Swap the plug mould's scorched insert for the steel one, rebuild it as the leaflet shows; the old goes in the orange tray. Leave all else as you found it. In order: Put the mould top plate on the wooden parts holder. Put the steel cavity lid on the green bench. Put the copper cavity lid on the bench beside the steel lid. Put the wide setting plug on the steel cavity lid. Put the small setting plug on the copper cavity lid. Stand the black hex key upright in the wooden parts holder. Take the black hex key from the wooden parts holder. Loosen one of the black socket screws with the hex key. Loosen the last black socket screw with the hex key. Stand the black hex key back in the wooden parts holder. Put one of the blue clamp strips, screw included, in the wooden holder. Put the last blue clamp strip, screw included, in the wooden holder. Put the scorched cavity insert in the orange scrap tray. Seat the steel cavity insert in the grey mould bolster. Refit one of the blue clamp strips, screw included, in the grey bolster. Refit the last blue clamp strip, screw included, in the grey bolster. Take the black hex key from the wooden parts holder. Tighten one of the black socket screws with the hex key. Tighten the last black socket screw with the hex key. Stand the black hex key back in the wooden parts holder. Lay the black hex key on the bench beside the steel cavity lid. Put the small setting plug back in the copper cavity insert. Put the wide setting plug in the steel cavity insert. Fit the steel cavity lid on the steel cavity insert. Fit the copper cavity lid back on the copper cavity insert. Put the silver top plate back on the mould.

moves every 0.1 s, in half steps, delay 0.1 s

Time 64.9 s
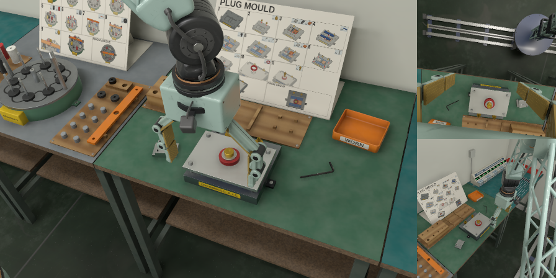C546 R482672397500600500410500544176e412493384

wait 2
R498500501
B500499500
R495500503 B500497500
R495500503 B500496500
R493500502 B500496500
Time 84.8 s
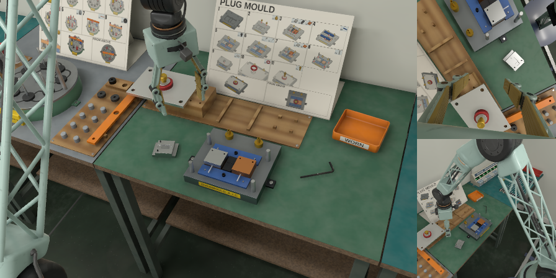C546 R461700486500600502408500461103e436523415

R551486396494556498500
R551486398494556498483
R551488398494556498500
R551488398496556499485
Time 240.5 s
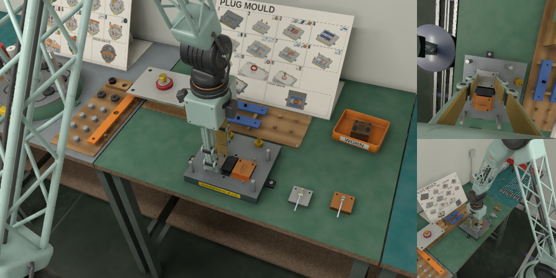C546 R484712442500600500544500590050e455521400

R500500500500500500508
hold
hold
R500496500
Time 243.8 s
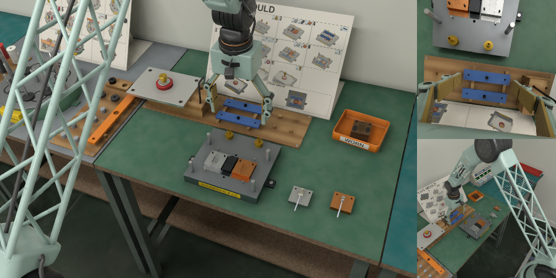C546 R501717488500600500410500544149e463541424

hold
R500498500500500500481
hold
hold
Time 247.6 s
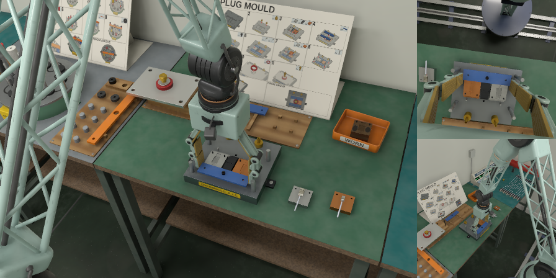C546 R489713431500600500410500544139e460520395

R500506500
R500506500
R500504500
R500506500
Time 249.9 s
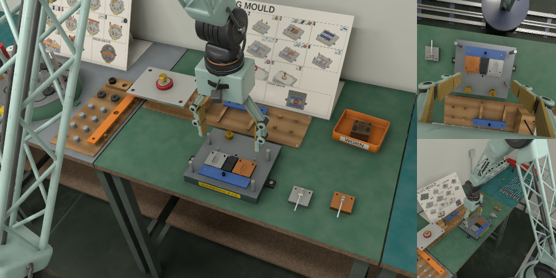C546 R494703452500600499410500544149e455519398

R528502616
R529502614504498499500
R529504614
R530506610
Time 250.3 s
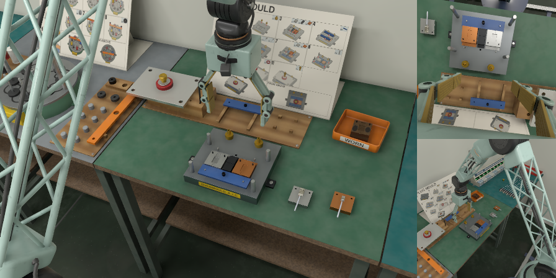C546 R500703475499600498410500544149e458528410

R527514605
R521526589
R514538556
R506538524
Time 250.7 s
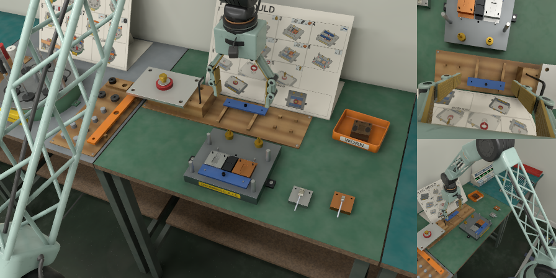C546 R505706495499600498410500544149e461538422

R502524507
hold
hold
hold
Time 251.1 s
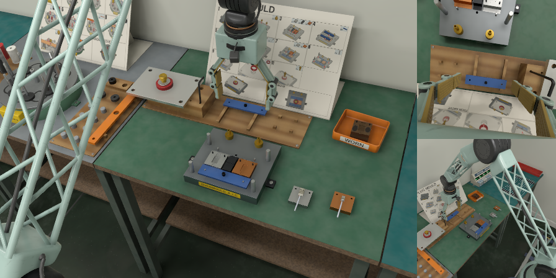C546 R505710496500600500410500543149e463542425

hold
R500518500
R500534500
R500544500
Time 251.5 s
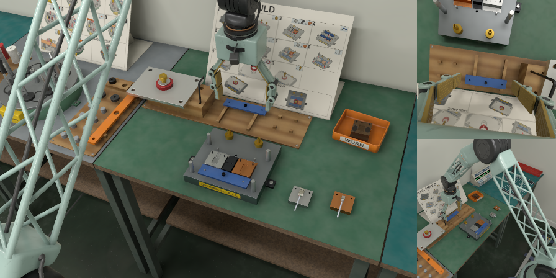C546 R505712496500600500410500543149e463542425

R500534500
R500520500
hold
hold
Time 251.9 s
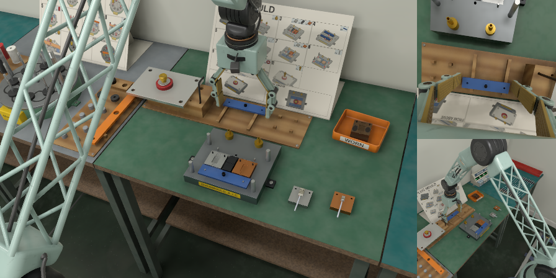C546 R505718496500600500410500543149e465546428

R500500500500502500481
hold
R500500500500500500500
hold
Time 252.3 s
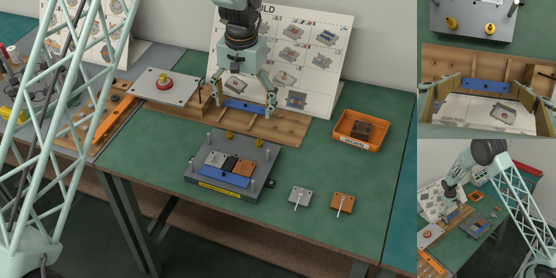C546 R505718496500600500410500544145e465546428

hold
hold
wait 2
R500474500
R500444500
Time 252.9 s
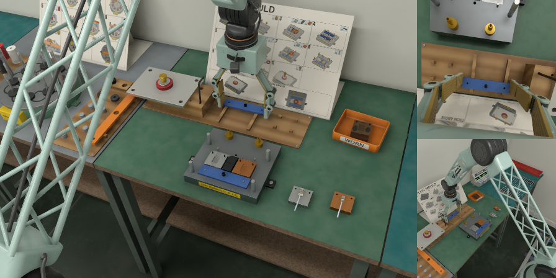C546 R505718496500600500410500544139e465546428

R498408493
R497396482
R492402454
R487420426
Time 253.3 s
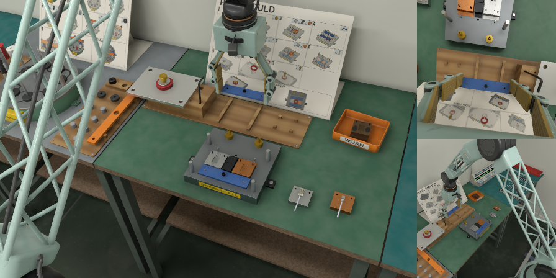C546 R505700494501600501410500544139e460537421

R481448402
R478466390
R479488388
R478496384
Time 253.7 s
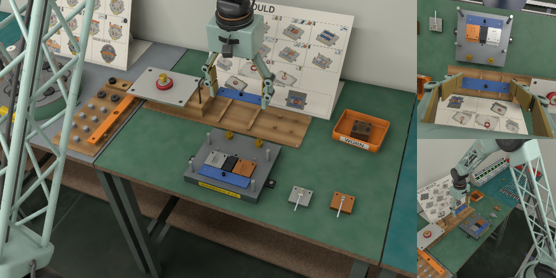C546 R501690474501600502410500544139e455523405

R478504384
R479510388
R483524410
R488538437
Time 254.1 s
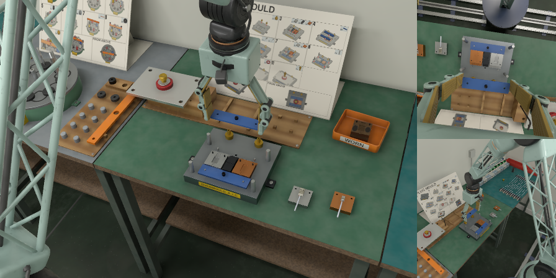C546 R497692451500600502410499544139e452515392

R494564467
R497582487
R500580500
R500558500
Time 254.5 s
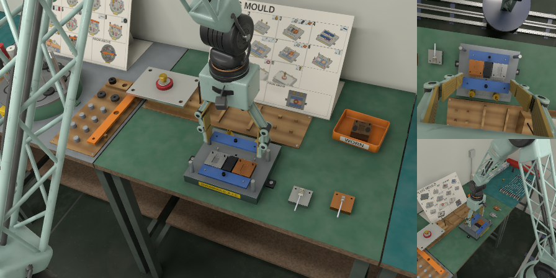C546 R495706445499600500410500544139e457518395

R500528500
R498510499
hold
hold
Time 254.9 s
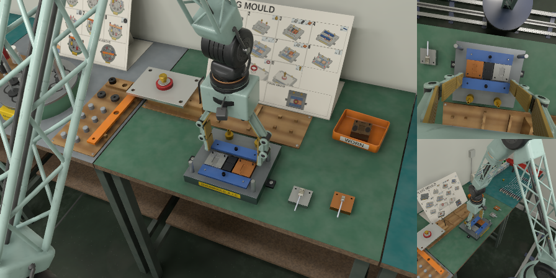C546 R495711445500600500410500544139e461523400

hold
R500504500
R502510501
R502510501
R500506500
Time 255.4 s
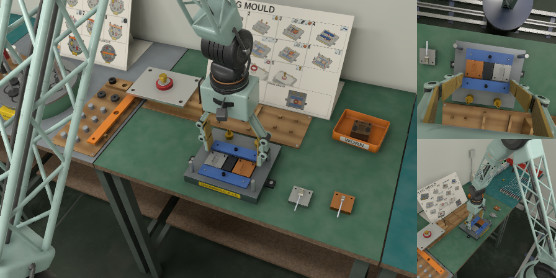C546 R495712445500600500410500544139e461524401

R499502498
R497500495
R499504498
R500506500
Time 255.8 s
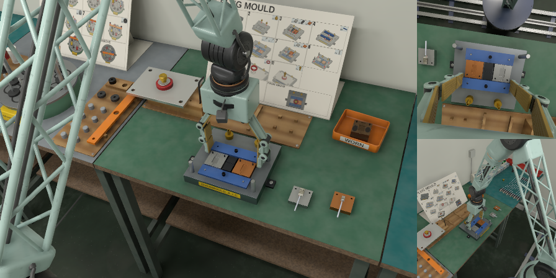C546 R495713444500600500410500544139e462524401

R500506500
R500506500
R500506500
R500506500
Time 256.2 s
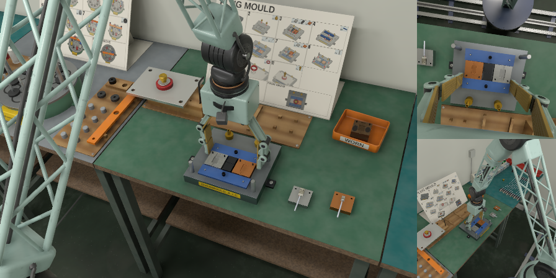C546 R495714444500600500410500544139e462525402

R500504500
hold
hold
R500498500
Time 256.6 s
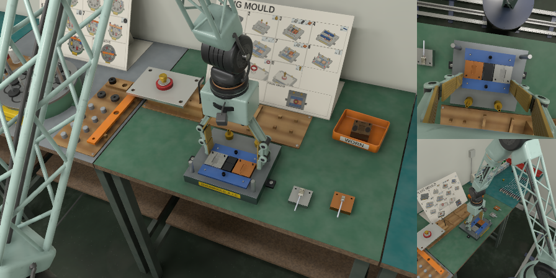C546 R495715444500600500410500544139e463525402

hold
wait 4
R500500500500500500510
hold
hold
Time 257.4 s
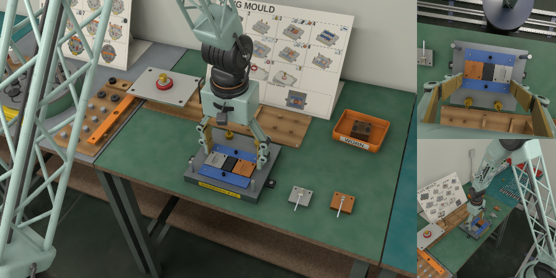C546 R495715444500600500410500544139e463525402

hold
hold
hold
R500488500500500500497
R500468500
